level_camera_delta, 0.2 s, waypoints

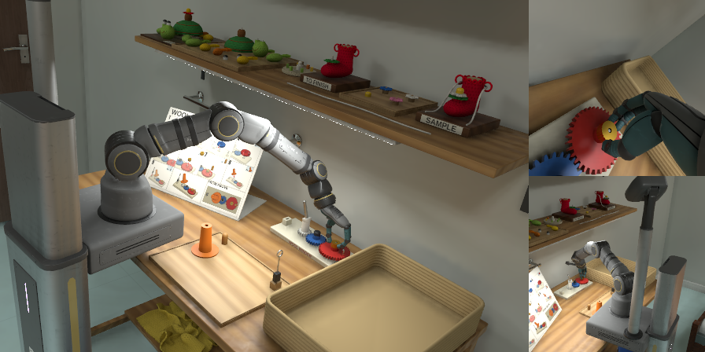R 288 747 1246, -1 100 0, 78 1 -63, 22, tips 9 21 104, 20 58 105, 5 54 105. Base. Camera 811, 4 41 91, 99 -10 0

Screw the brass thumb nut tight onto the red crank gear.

R501500500500500500513t503494500i500505500m500508500 B501500500
